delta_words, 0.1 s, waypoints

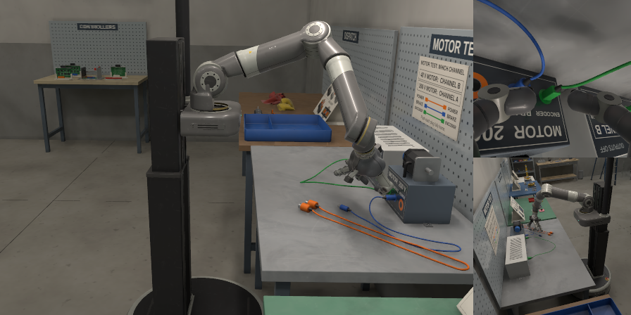R 460 530 1400, 34 81 48, -60 -20 77, 29, tips 0 -27 158, 30 125 157, 0 25 160, -30 125 157. Base. Camera 625, 0 30 95, 100 -1 0

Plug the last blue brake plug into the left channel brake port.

R left 15 down 8 near 11 tipnear 1 ccw 32 tipright 2 open 1t500500500i500500500m500501500r500500500 B500500500
